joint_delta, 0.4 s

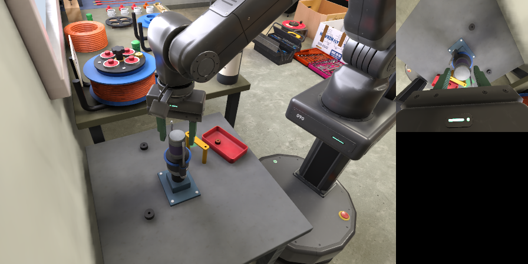R joints 9 47 76 0 57 -51, 598 -148 877, 0 0 -100, 67 -74 0, 56. Torso joints 429. Base. Camera 818 179 1265, -47 -55 -69, -78 62 4

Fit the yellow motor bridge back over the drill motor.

R520443527500530339500 B500500500
